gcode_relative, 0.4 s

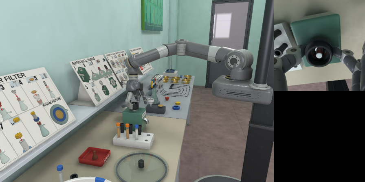R 607 267 956, 0 0 -100, 4 -100 0, 51, tips 0 -39 176, 30 102 174, 0 36 178, -30 97 176. Camera -74 1260 1397, 53 -80 -28, -84 -55 -2

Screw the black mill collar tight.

G91 G1 X-1.4 Y-0.4 Z0.0 A0.0 B0.2 C-47.7 S36.0
